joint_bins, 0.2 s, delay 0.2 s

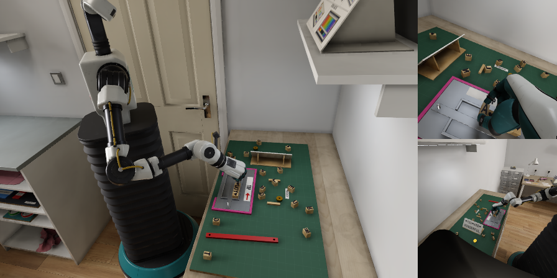R joints -15 42 111 23 -53 57, 420 -393 69, 18 29 -94, 86 -51 1, 10, tips 15 29 124, 15 64 125, 7 45 63, -10 43 56, -22 42 51. Torso joints 459. Base. Camera 118 -1195 789, 20 83 -52, 96 -28 -9

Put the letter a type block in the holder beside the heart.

128 126 125 127 130 127 0 128 128 128 128 128 128 128 128 128 128 128 128 128 128 128 128 128 128 128
